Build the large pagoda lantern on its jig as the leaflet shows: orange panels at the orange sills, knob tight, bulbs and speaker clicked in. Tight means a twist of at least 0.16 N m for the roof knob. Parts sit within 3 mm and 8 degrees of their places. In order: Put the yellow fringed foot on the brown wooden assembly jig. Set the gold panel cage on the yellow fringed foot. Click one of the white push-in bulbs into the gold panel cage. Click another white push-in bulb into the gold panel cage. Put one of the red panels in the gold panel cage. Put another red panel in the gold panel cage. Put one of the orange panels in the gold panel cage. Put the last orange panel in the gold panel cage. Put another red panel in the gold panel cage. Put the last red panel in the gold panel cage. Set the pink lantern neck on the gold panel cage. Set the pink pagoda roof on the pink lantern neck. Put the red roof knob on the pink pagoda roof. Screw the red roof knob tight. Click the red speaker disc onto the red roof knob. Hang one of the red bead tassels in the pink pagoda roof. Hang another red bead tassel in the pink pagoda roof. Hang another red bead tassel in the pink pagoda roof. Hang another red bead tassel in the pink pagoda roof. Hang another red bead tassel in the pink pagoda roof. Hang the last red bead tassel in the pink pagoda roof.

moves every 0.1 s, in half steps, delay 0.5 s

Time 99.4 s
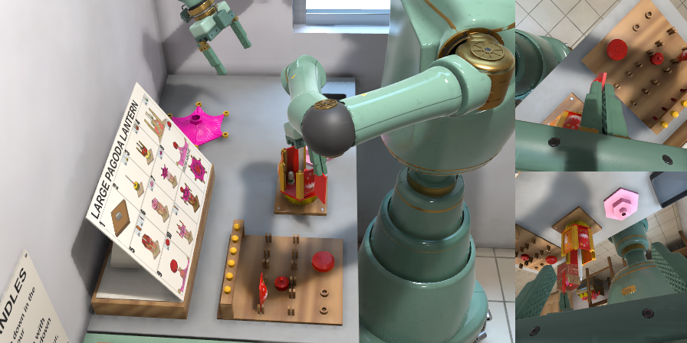C544 R477732585547585475548499588110e510679640 L524755506516593466411498455002e521679459

L490514576503478500500
L495536544502486501500
L497532518
hold
hold
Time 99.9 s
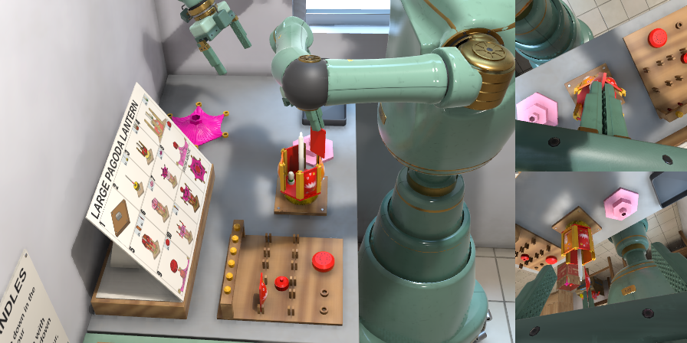C544 R477732585547585475548499588110e510679640 L524748535526593472429498429002e515673483

L502500501
hold
hold
hold
L500500500
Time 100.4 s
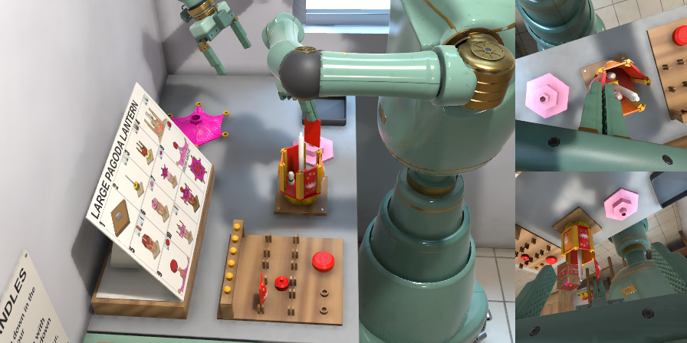C544 R477732585547585475548500588110e510680640 L522752548529593477440499420002e514677492

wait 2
L503500500
hold
L498502499
L495504496500498497500
L495510496
L498516499
L500524500
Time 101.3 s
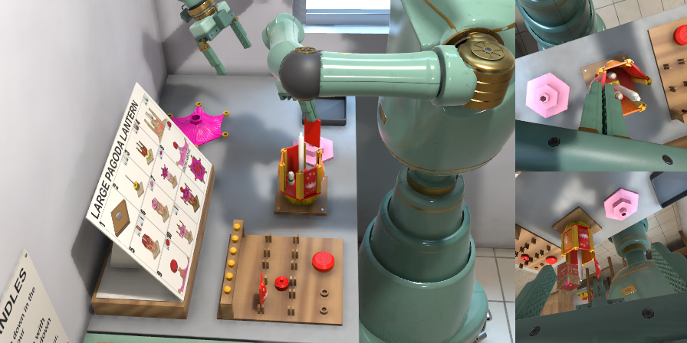C544 R477732585547585475548500588110e510680640 L522753548529593477440499420002e514677492

L500530500
L501542498
L501556498
L500564500
L500564500
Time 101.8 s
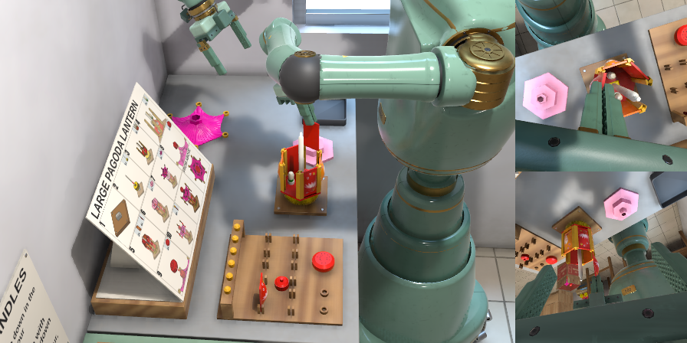C544 R477732585547585475548500588110e510680640 L521755548531592477441499419002e514679492

L501554498
L501540498
L501526498
hold
hold
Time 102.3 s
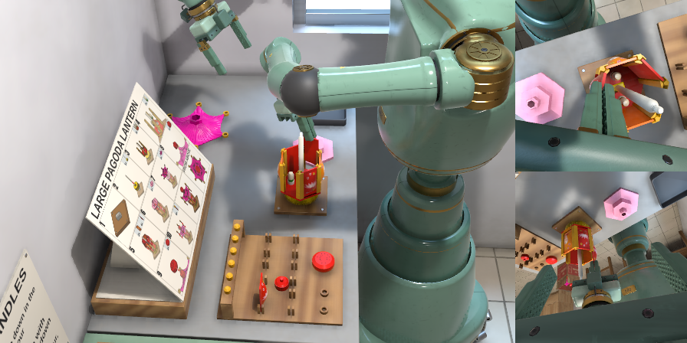C544 R477732585547585475548500588110e510679640 L521769548531592477441500419002e514688494

hold
L500506497500500500514
L500506497500500500508
L501506498
hold
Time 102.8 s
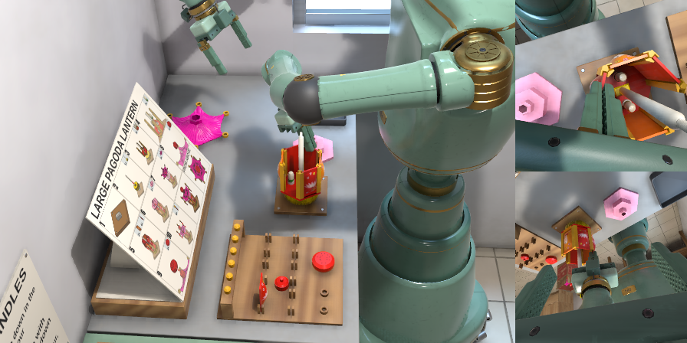C544 R477732585547585475548500588110e510679640 L522775548530593477441499419002e515694495

L502494501
L502468501
L500440500
L501418498
L501410498e496442489
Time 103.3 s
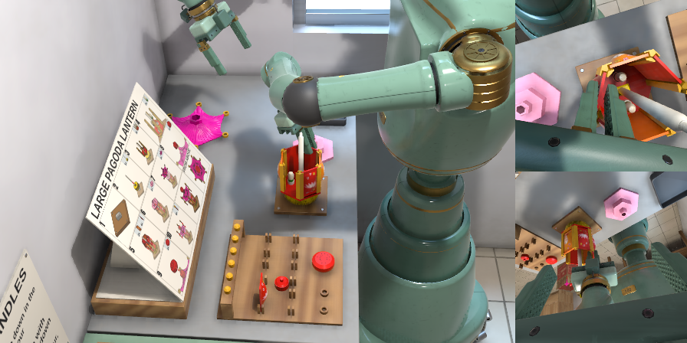C544 R477732585547585475548500588110e510680640 L521776547531592477441500419010e515695495

L500408490498504499500
L494412478498508499505
L487424458500514500500
L480444437500520500500
L471474415498528499500
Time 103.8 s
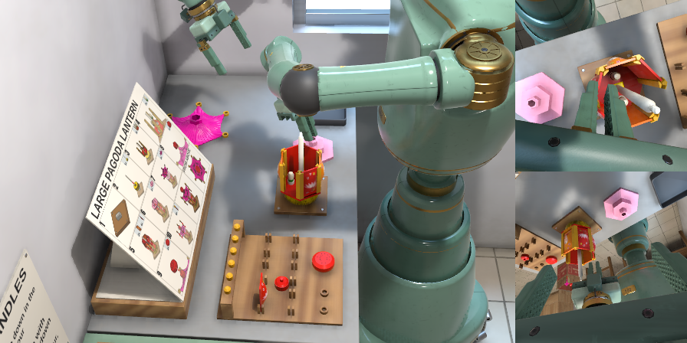C544 R477732585547585475548500588110e510680640 L521764547530593478441500419010e514687493

L467502402498532499500
L464526395498534499500
L464540395500534500503e517542422
L466546396500534500500e522548421
L466546396499534502500e527546425
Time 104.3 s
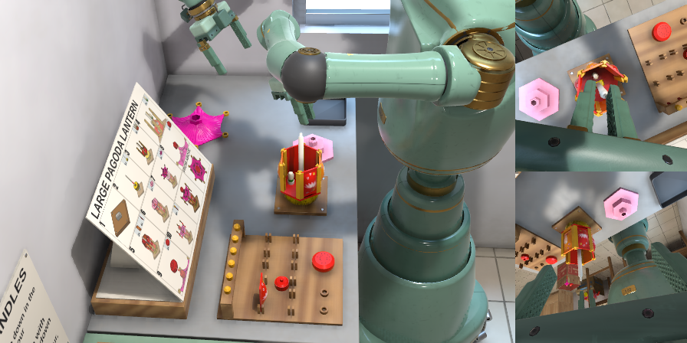C544 R477732585547585475548500588110e510680640 L519746539527593475434499425015e515673484

L464544395497534500500e532544429
L463546397497534500504
L463546397499534502500
L465546398499534502500
L465544398499534502500
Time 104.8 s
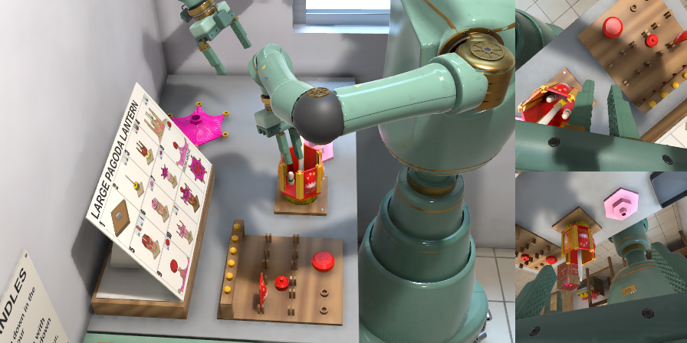C544 R477732585547585475548500588110e510680640 L509753511519593468413500450018e519679464

L465546398499534502503
L465546398499532502500
L465544401499532502500
L469538411499528502500
L476530429499524502500
